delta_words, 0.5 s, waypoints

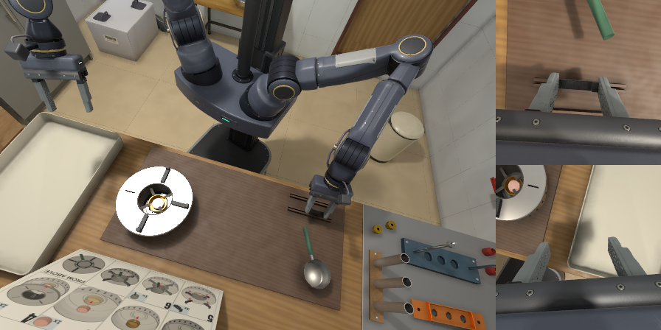R -385 506 417, 4 91 -42, -100 0 -9, 75. L 312 688 233, -10 92 -38, -97 0 25, 49. Base. Camera 759, 12 87 48, 99 -13 0

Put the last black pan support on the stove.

R right 0 L left 190 up 35 away 15 ccw 1 close 10 B500500500
